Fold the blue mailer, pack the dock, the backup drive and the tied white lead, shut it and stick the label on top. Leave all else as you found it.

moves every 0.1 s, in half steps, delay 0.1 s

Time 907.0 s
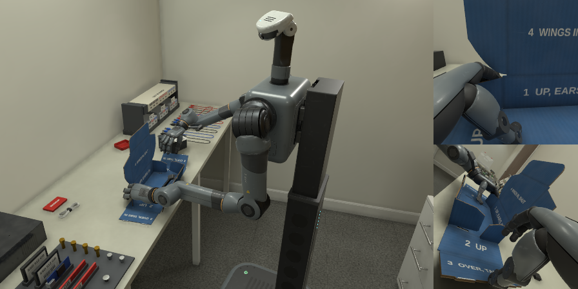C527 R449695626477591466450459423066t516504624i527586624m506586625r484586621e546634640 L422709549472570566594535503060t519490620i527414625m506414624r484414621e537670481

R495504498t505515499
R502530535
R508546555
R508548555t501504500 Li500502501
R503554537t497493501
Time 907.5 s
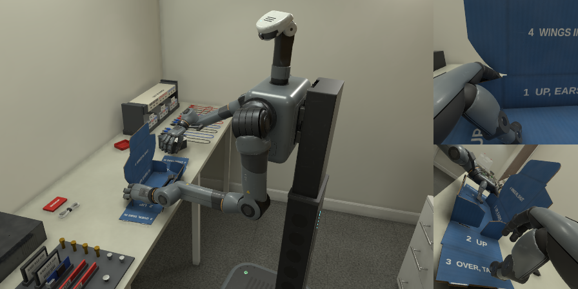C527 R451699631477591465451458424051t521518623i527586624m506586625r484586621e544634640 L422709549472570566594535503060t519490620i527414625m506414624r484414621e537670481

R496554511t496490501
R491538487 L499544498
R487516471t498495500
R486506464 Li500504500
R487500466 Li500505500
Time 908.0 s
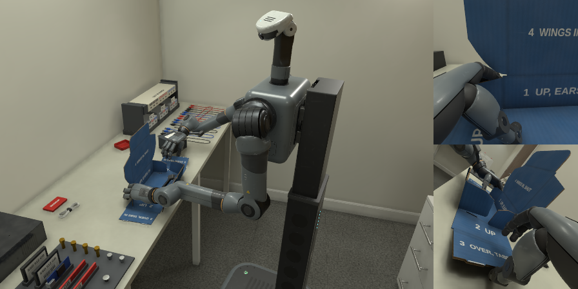C527 R450707630477591465450458424062t517507624i527586624m506586625r484586621e539638633 L422709549471570566594535503060t519490620i527413625m506414624r484414621e537670481

R491478469
R493456472t501502500
R494444465t502504500 L499544498
R493442454 Li500503500
R492442444498502501500t502503500
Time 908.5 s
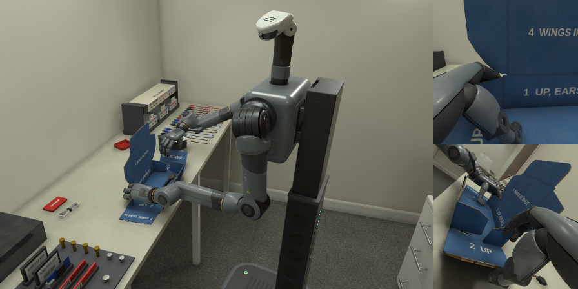C527 R450696621477591465450458424063t516506623i527586624m506586625r484586621e547635640 L422709549471570566594535503060t519490620i527414625m506414624r484414621e537670481

R493446434498506501500t502503500
R496454426497510499500
R494460422496514500500
R491472417496516502500
R491482417496518502500t502502500
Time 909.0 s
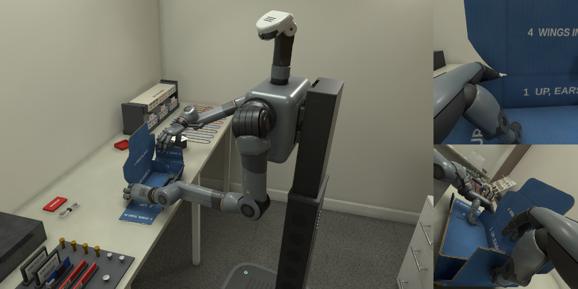C527 R449683602473590466444457429061t517508623i527586624m506586625r484586621e555630646 L422709549472570566594535503060t519490620i527414625m506414624r484414621e537670481

R491494429496524502500
R489506443498530501500
R489516461502532495500
R489522470505530488500
R487524480509528487500
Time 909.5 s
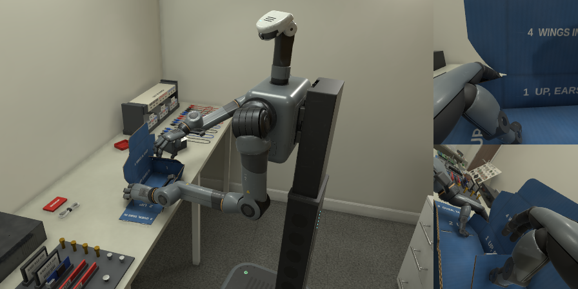C527 R448682586467591474428458445061t516508623i527586624m506586625r484586621e556628648 L422709549472570566594535503060t519490620i527414625m506414624r484414621e537670481

R488524481508524485500t502501501
R488522490507522483500
R489526496510524479500e396374463
R487528502512526476500e400384445 Le502500513
R487530505513526473500t502499500e411402431
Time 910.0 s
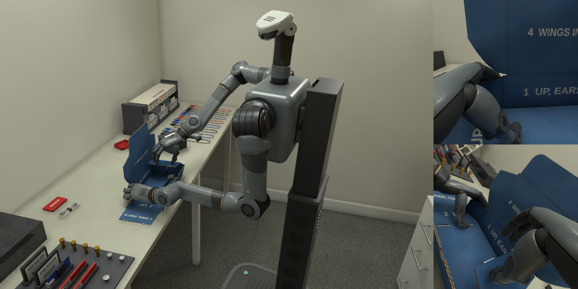C527 R447687583477597488412474461059t517510624i527586624m506586625r484586621e535599647 L422709549472570566594535503060t519490620i527414625m506414624r484414621e537670481

R488526504510520479500e435434439
R491516505506512490500t501497500e467470465
Re490492489
Rt500496500
hold
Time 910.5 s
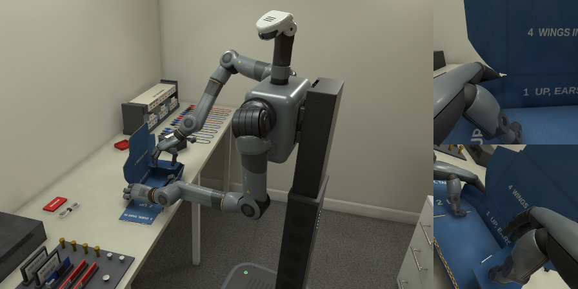C527 R447690584487599496405486472059t518510624i527586624m506586625r484586621e521584635 L422709549472570566594535503060t519490620i527414625m506414624r484414621e537670481

Rt499496499
hold
R496508500501502493500t499496499
R501512502503510483500t499497500
R504514503506516477500t499497500
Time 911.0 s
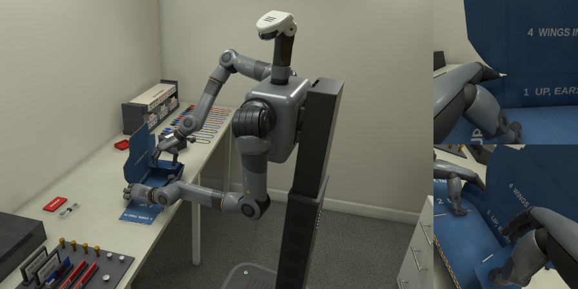C527 R447691584490599497404490474062t517507623i527586624m506586625r484586621e520583634 L422709549472570566594535503060t519490620i527414625m506414624r484414621e537670481

R504514503507518474500
R514510502505514479500t499498500e478460453
R531506495503506487500t500501500e495478482
R546504490502502490500e507482501
R550504488502500490500t500502500e511486508
